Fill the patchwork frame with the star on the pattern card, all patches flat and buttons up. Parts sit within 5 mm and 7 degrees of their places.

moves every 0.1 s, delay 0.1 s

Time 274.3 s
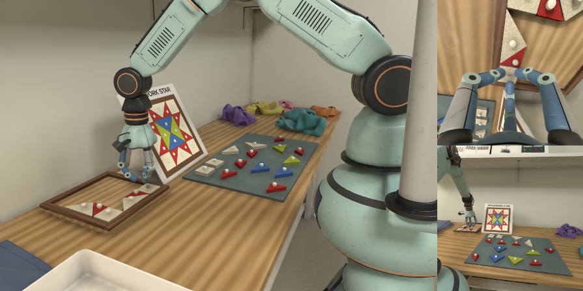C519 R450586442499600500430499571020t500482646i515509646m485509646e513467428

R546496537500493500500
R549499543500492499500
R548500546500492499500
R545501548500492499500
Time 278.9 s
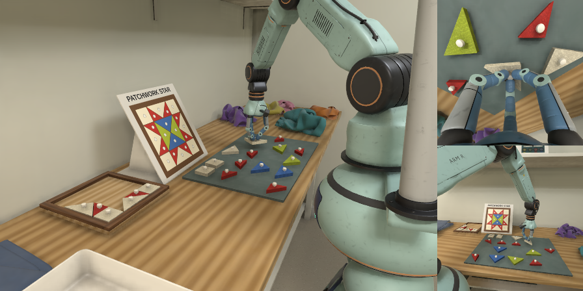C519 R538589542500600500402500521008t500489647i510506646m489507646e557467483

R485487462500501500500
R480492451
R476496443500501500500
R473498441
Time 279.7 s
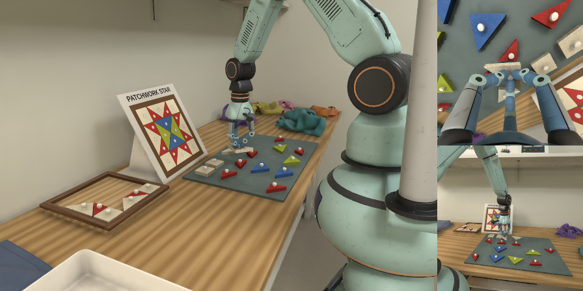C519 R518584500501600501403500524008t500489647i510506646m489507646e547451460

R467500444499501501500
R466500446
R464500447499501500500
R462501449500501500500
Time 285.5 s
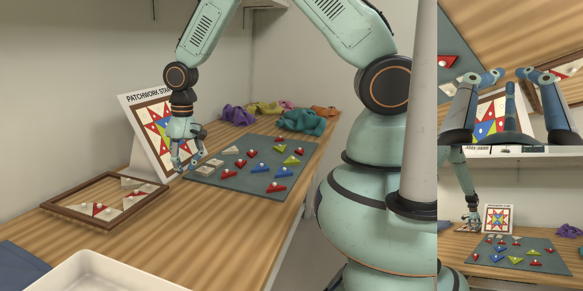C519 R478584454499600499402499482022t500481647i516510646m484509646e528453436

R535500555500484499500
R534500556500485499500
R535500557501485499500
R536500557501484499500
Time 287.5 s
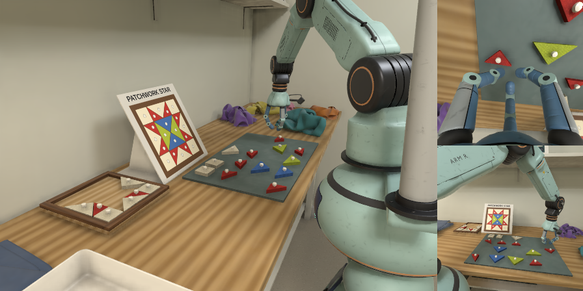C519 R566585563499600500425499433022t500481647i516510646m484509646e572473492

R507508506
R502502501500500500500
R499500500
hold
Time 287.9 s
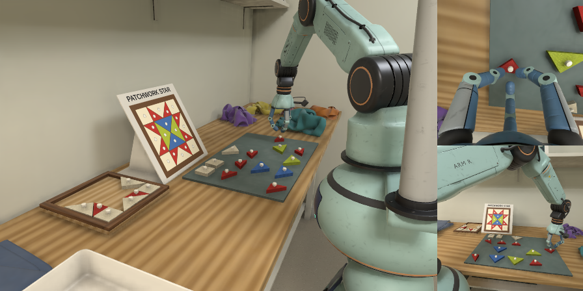C519 R570588567500600500426500433022t500481647i516510646m484509646e574477495

R500502500
R500507499
R499513499
R498516500
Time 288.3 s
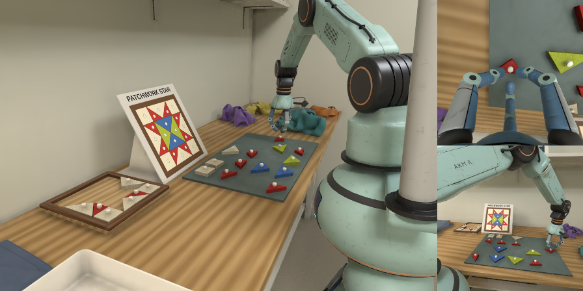C519 R570590567500600500425500433022t500481647i516510646m484509646e574478495

R499514500
R500511500
R500507500
hold
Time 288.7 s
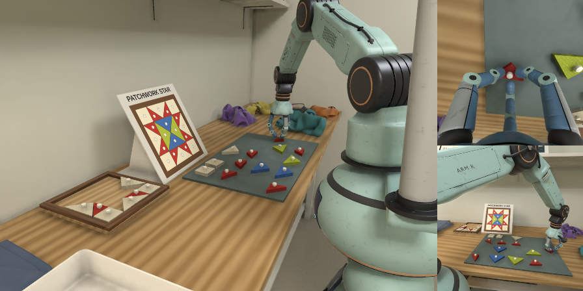C519 R570596567500600500425499433022t500481647i516510646m484509646e573481497

hold
hold
Rt500506499i497498500m504498500
hold
Rt500505500i496498500m504497500
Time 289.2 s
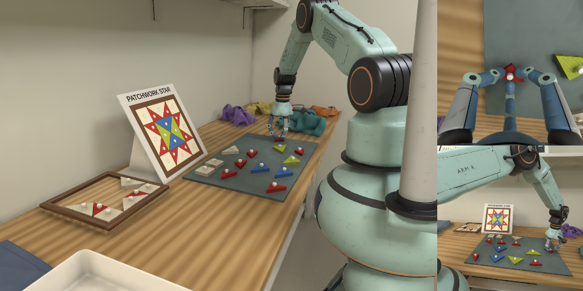C519 R570596567500600500425500433020t500482647i516510646m484509646e573482497

Rt500500499i499499499m501499499
Rt500504498i495497497m505497497
Rt500505497i493496496m507496496
R500495500
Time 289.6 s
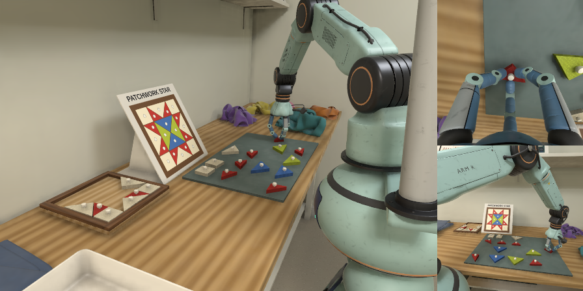C519 R570596567500600500425500433017t500484646i515509647m486508647e573482497

R500487500500500499500
R497481498
R492480494500501500500
R483481486500502500500
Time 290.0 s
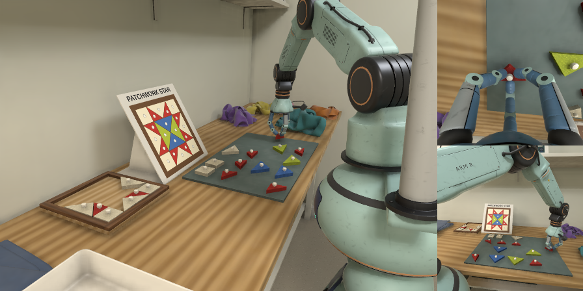C519 R569592567500600500425500433016t500485646i514508646m486508647e573479496

R473486476500504500500
R464490466500506500500
R459495458500507500500
R457498452500507500500
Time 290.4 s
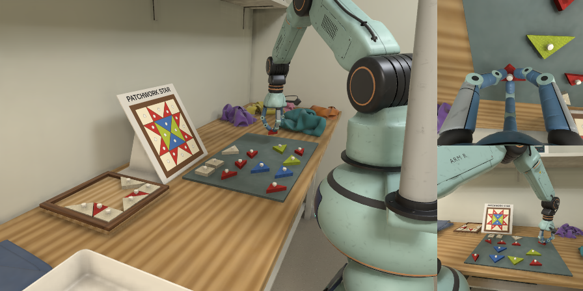C519 R558585557500600501422501438016t500485646i514508646m486508647e567469489

R458499449499507500500
R458500447499508500500
R460500448500508500500
R461500448500508500500
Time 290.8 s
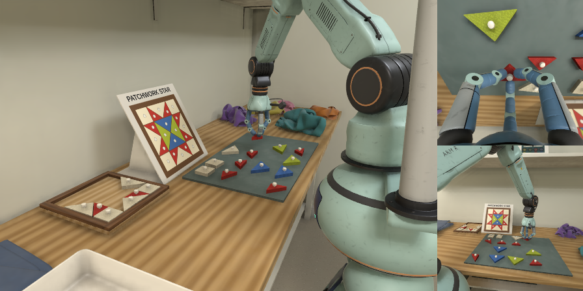C519 R539585536501600501415501447016t500485646i514508646m486508647e557460477

R461500447499507501500
R462500447499507501500
R462500447499508501500
R462500447499508500500
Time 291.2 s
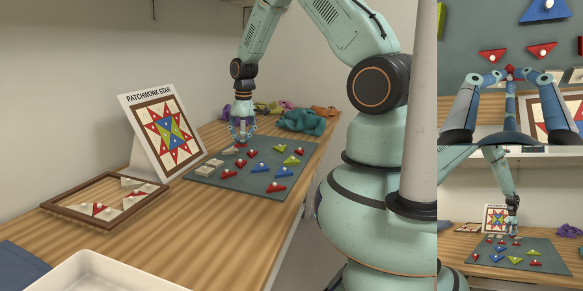C519 R521585513501600501410501457016t500485646i514508646m486508647e548454465

R462500447499507500500
R461500446499507501500
R461500446499508501500
R461500448500508500500
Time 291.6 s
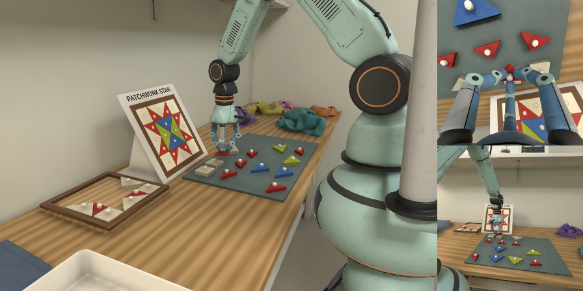C519 R504585490501600501405501468015t500485646i514508646m486508647e540452454

R460500448500508500500
R458501448499508501500
R457501450499507501500
R455500452499507501500
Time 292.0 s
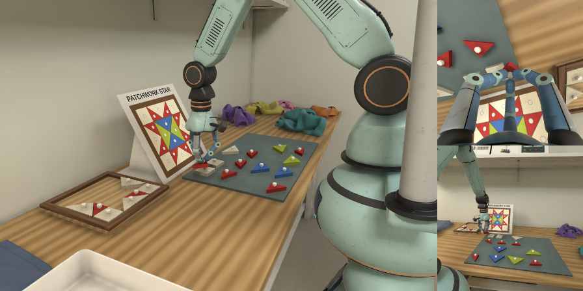C519 R486585467501600501402501480008t500488645i510506644m490506645e531453442

R452500454499508501500t500501500i499499500
R449501460500508500500t500500502i502501503m499500503
R444501468500508500500i502501503
R443502481499507501500t500501502i500500503m500500503
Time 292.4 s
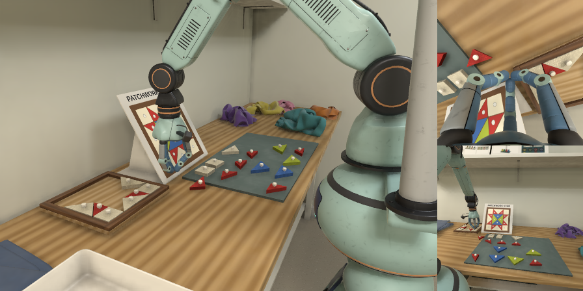C519 R465585448501600501400501491004t500490645i509505644m492505644e521458432

R457503496499505501500t500503501i498499501m503498501
R479503504t500504500i496498500m504498500
R495501503t500505500i495497500m505497500
Rt500504500
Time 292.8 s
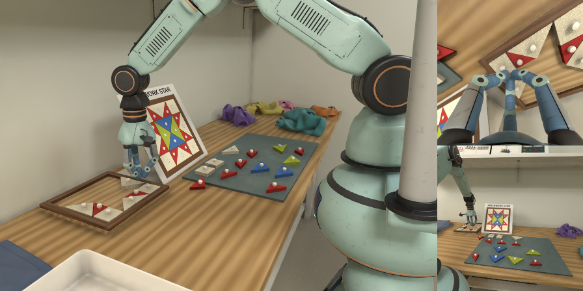C519 R447586444501600500400501499002t500492647i508505647m493504647e513468430

Rt500503499i497498498m504497498
R500500500t500506497i494496496m508495495
Rt500503497i496497496m505497496
Rt500497499i502501499m498501498
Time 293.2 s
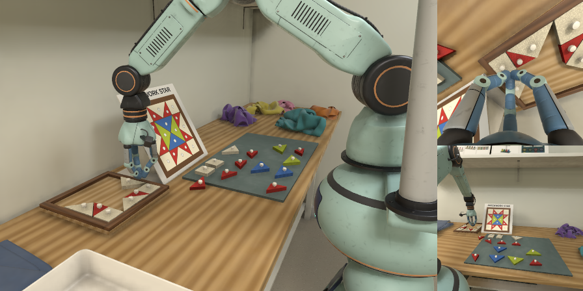C519 R447586444501600500400501499000t500493647i507504647m494504648e513468430

Rt500490500i508505500m491505499
Rt500489500i509505500m490506500
hold
hold
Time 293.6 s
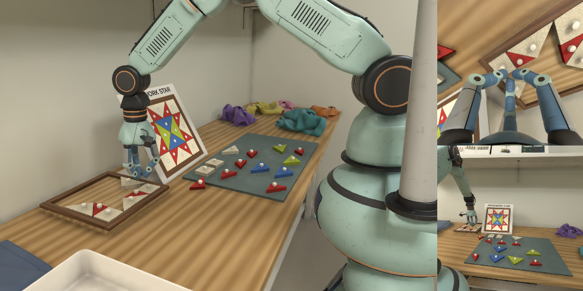C519 R447586444501600500400501499013t500485647i513507646m488507646e513468430

Rm498501500
hold
R503498499500499500500
R508495498500497500500
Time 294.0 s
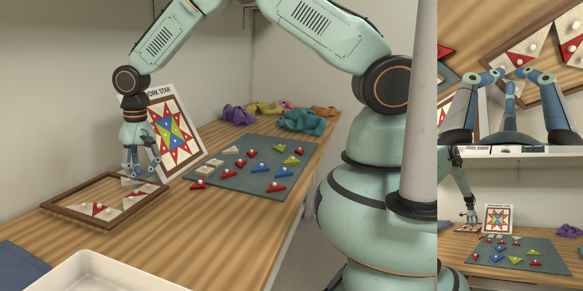C519 R447586444501600500400501499022t500481647i516509646m484510647e513468430

R517495500500493501500
R526498506500488501500
R536499513500484500500
R542500518500481499500
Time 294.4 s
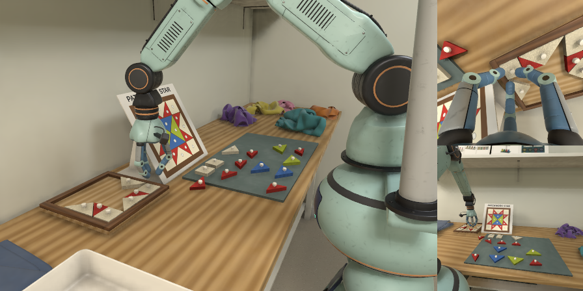C519 R456585445499600500401499485022t500481647i516509646m484510647e517463430

R545500521500479499500
R544501522500479499500
R541504521500480500500
R537509518500483500500
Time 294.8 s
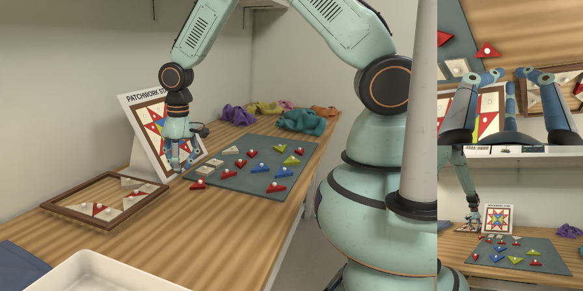C519 R475585454500600500410500456022t500481647i516509646m484510647e526455435

R528512513500487499500
R517514508500491499500
R509511504
R504505501
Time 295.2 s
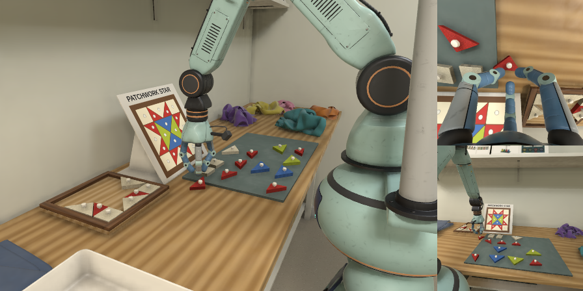C519 R486590459500600500419500441022t500481647i516509646m484510647e529454439

hold
hold
R500501500500499500500
R500507500
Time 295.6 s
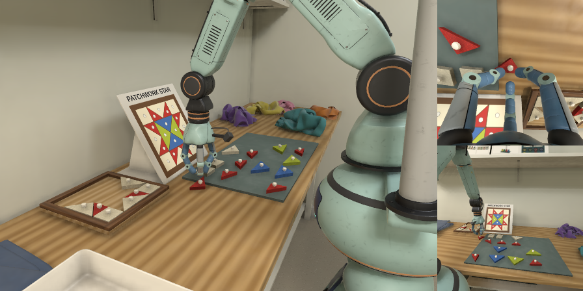C519 R487591459500600500419500441022t500481647i516509646m484510647e528454440

R500513500
R500515500
R500514500
R500511500
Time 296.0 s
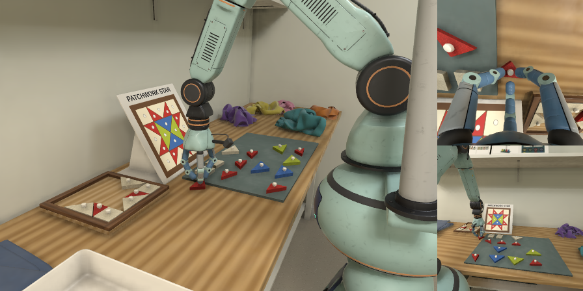C519 R487596459500600500420500440022t500481647i516509646m484510647e526457441

R500506500
R500504500
hold
hold
Rt500498502
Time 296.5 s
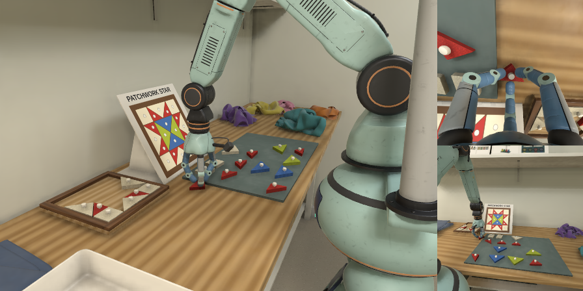C519 R487598459500600500420500440021t500482646i516509646m484510647e524459441

R499501500
R499494500t500497502
R500487498500501500500
R503483491500506500500t500499500
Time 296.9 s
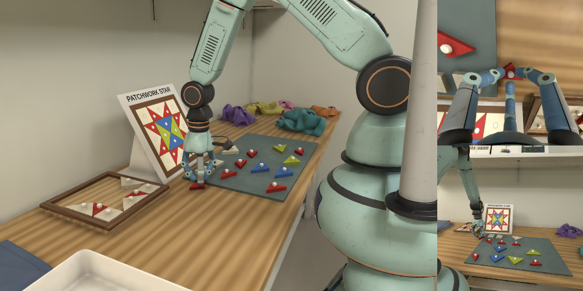C519 R487596459500600500420500440022t500480647i516509646m484510647e525458441

R504484484500510500500t500501499
R503491488500507500500
R501497495
hold
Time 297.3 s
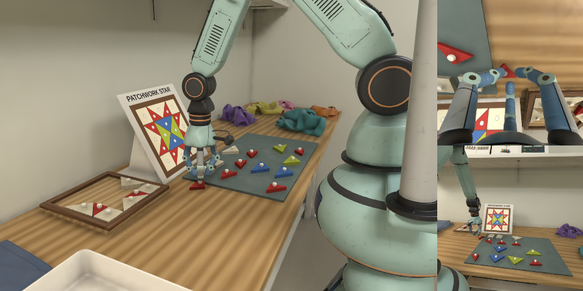C519 R488591454500600501414500449022t500481647i516509646m484510647e528453437

hold
R500491500
R500486502499500500500
R499496509499499500500
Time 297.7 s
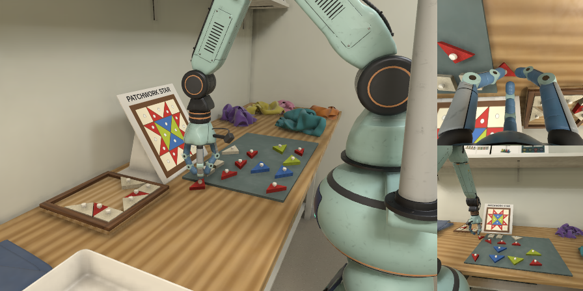C519 R488588454500600500414500448022t500481646i516509646m484510647e529452437

R498511516500497500500
R497511512
R499505504500499500500
hold
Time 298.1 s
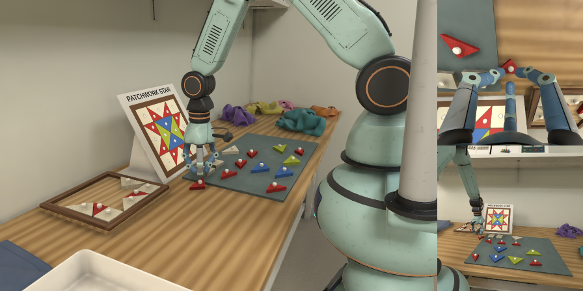C519 R487591459500600500416500446022t500481646i516509646m484510647e529454439

hold
R499506500
R499513501
R499516501
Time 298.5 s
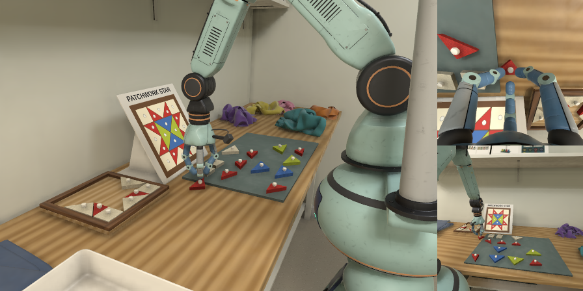C519 R487593458500600500416500446022t500481646i516509646m484510647e528454440

R499515500
R500511500
R500506500
hold
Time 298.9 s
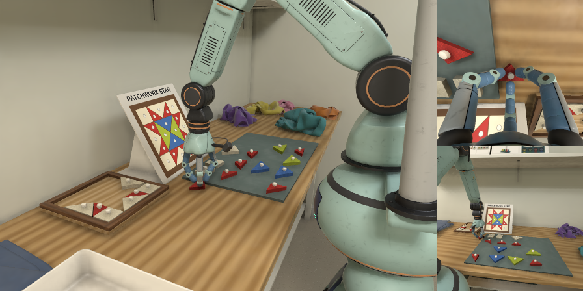C519 R487598459500600500416500446022t500481646i516509646m484510647e524459441

hold
Rt500504501i496498500
hold
Rt500504500i496498500
Rt500506500i495498500
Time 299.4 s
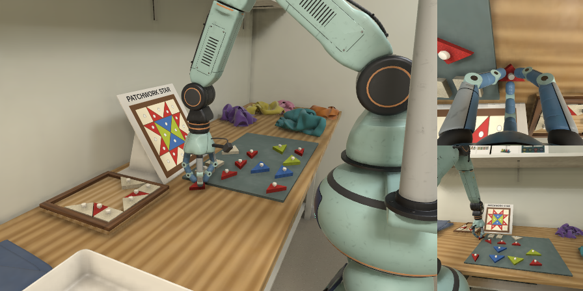C519 R487598459500600500416500446019t500483647i514508647m483510647e524459441

Rt500507499i499500500
hold
Rt500508499i500500499
Rt500504498i495496498m503498499
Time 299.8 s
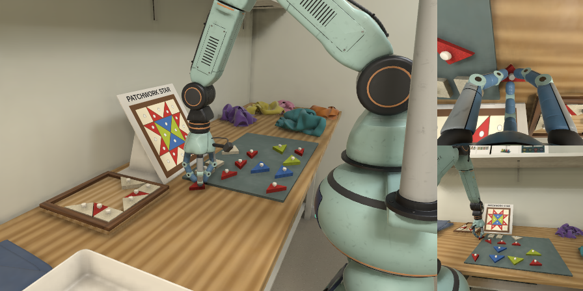C519 R487598459500600500416500446016t500487647i513509647m483510647e524458441

Rt500507496i491494495m508495496
hold
R499501500
R499493500i492495496
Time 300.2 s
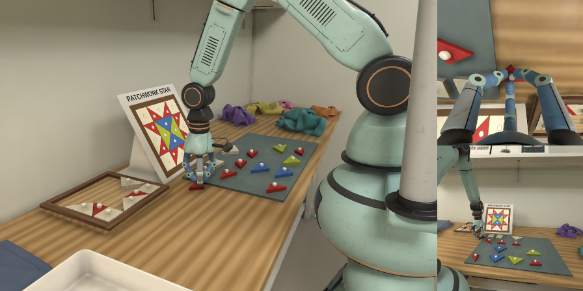C519 R487598459500600500416500446014t500487647i512507647m484509646e524459441

R498485499500500500500
R495481496500502500500t500505498i494497498m505496498
R489481493500505500500t500504498i496498499m504497498
R478483487500510500500m505497498
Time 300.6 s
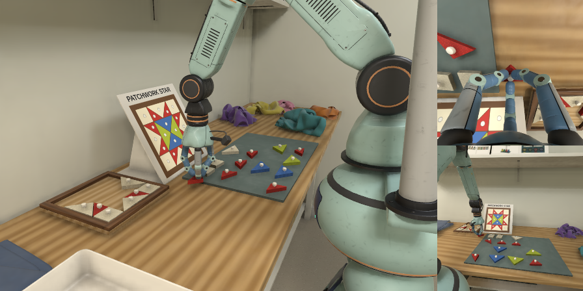C519 R485592458500600500415500448011t500489646i509505645m484509646e527455440

R467486481500515500500t500502499i498499499
R456489477500519500500t500502499i498499499m502499499
R449490475500522500500t500502502i499499502m501500502
R446494478500523500500
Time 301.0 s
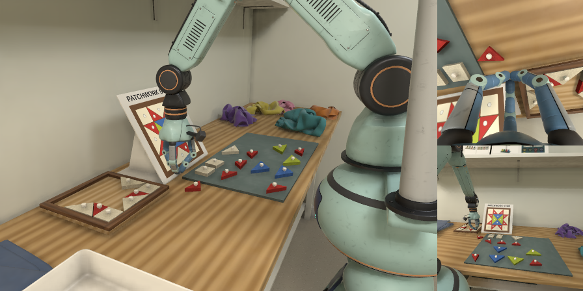C519 R469586449500600500405500470003t500492645i507504645m489506644e524456434

R444498483500523500500t500503501i499499501m501500502
R455502493500518501500t500504500i497498500m503498501
R477502499m504497500
R495501502500502501500m504497500
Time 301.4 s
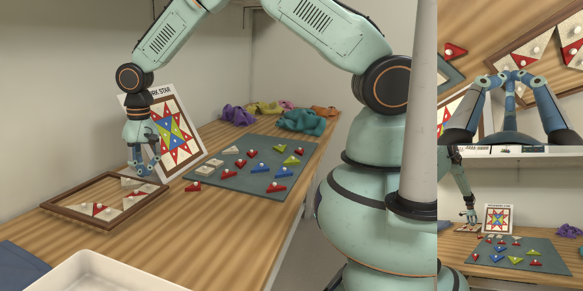C519 R449585444501600500400501499001t500494648i507505647m490506647e514466430

R501499501i497497499m505497500
Rt500504498i496497498m503498499
Rt500506497i494495496m505497497
Rt500505497i494496497m504498497
